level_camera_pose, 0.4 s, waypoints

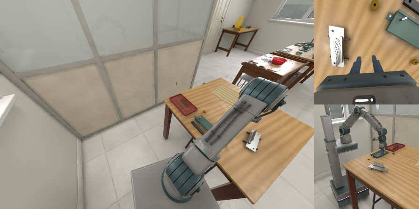R 601 635 430, -1 100 0, -86 -1 50, 33. Base. Camera 1514, 0 71 70, 100 0 0
R650659358499600500414499550033 B500500500

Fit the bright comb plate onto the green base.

R670660340499600500429499570033
